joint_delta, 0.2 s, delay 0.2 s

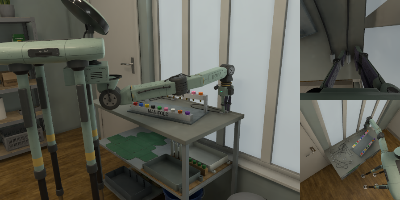R joints 6 95 -87 32 -90 96 -91, 922 126 819, 0 0 -100, 89 46 0, 24. Torso joints 572. Base. Camera 239 -1235 1313, 15 95 -27, 99 -16 -4

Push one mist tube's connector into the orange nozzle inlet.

R501500500501500499500476 B500500500
